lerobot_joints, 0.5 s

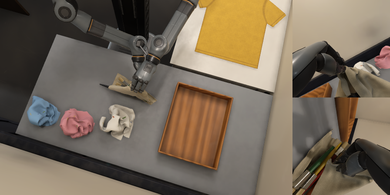R joints 39 -5 -102 63 -31 -69 42, 427 205 89, 78 -34 -53, 39 92 0, 0, tips 16 38 124, 24 49 124, 6 49 125, -13 47 121. L joints -33 31 -13 116 -74 -5 107, 454 224 209, 60 -20 -77, -79 0 -62, 0, tips 16 -40 125, 24 -54 126, 6 -52 127, -13 -47 121. Torso joints 820. Base. Camera 670 349 1165, -19 -6 -98, -30 95 0
{"right_j1.pos": 38.6, "right_j2.pos": -5.3, "right_j3.pos": -102.0, "right_j4.pos": 63.1, "right_j5.pos": -30.9, "right_j6.pos": -68.5, "right_j7.pos": 41.7, "right_grip.pos": 0, "right_thumb_x.pos": 15.9, "right_thumb_y.pos": 38.3, "right_thumb_z.pos": 123.7, "right_index_x.pos": 23.6, "right_index_y.pos": 49.1, "right_index_z.pos": 124.5, "right_middle_x.pos": 5.6, "right_middle_y.pos": 49.4, "right_middle_z.pos": 125.4, "right_ring_x.pos": -12.6, "right_ring_y.pos": 47.5, "right_ring_z.pos": 121.2, "left_j1.pos": -33.4, "left_j2.pos": 31.5, "left_j3.pos": -13.0, "left_j4.pos": 115.9, "left_j5.pos": -74.3, "left_j6.pos": -4.8, "left_j7.pos": 106.5, "left_grip.pos": 0, "left_thumb_x.pos": 16.5, "left_thumb_y.pos": -40.4, "left_thumb_z.pos": 124.8, "left_index_x.pos": 24.1, "left_index_y.pos": -54.3, "left_index_z.pos": 125.8, "left_middle_x.pos": 5.6, "left_middle_y.pos": -51.9, "left_middle_z.pos": 126.6, "left_ring_x.pos": -12.6, "left_ring_y.pos": -47.3, "left_ring_z.pos": 120.7, "t1.pos": 819.8, "forward.pos": 0.0, "left.pos": 0.0, "turn_left.pos": 0.0}

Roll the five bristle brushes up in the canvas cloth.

{"right_j1.pos": 39.0, "right_j2.pos": 4.7, "right_j3.pos": -102.4, "right_j4.pos": 77.6, "right_j5.pos": -32.0, "right_j6.pos": -66.9, "right_j7.pos": 38.9, "right_grip.pos": 0, "right_thumb_x.pos": 20.4, "right_thumb_y.pos": 65.9, "right_thumb_z.pos": 111.3, "right_index_x.pos": 22.7, "right_index_y.pos": 32.6, "right_index_z.pos": 116.7, "right_middle_x.pos": 5.6, "right_middle_y.pos": 40.1, "right_middle_z.pos": 120.3, "right_ring_x.pos": -13.1, "right_ring_y.pos": 48.1, "right_ring_z.pos": 121.2, "left_j1.pos": -33.4, "left_j2.pos": 31.5, "left_j3.pos": -13.0, "left_j4.pos": 116.0, "left_j5.pos": -74.3, "left_j6.pos": -4.8, "left_j7.pos": 106.5, "left_grip.pos": 0, "left_thumb_x.pos": 18.9, "left_thumb_y.pos": -61.0, "left_thumb_z.pos": 117.2, "left_index_x.pos": 23.0, "left_index_y.pos": -41.7, "left_index_z.pos": 120.7, "left_middle_x.pos": 5.6, "left_middle_y.pos": -43.2, "left_middle_z.pos": 122.2, "left_ring_x.pos": -12.6, "left_ring_y.pos": -48.1, "left_ring_z.pos": 120.9, "t1.pos": 819.8, "forward.pos": 0.2, "left.pos": 0.0, "turn_left.pos": 0.0}
